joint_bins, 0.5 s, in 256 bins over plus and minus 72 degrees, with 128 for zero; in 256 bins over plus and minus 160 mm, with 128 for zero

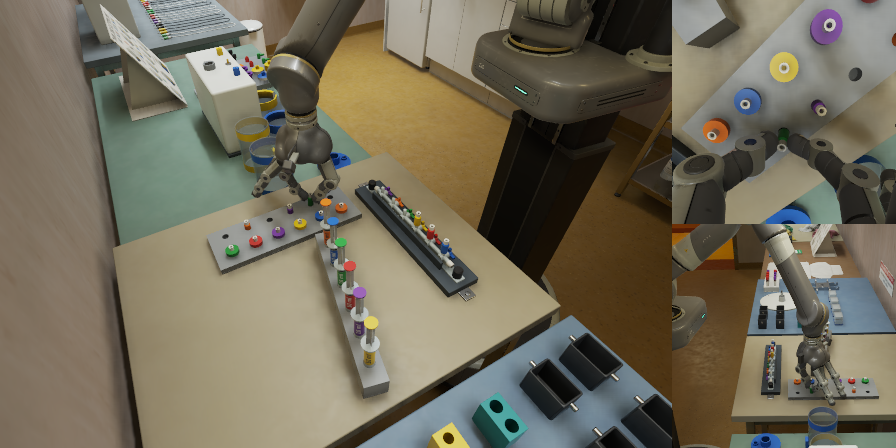R joints -22 47 -28 109 28 39 -5, 576 -10 47, 0 0 -100, 80 -60 0, 7, tips 0 -18 175, 30 113 166, 0 13 177, -30 114 165. Torso joints 869. Base. Camera 727 634 599, -22 -68 -70, -94 34 -4

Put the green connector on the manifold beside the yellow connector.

118 106 119 135 109 142 120 0 128 128 128 128 118 133 128 128 128 128 118 133 128 128 128 128
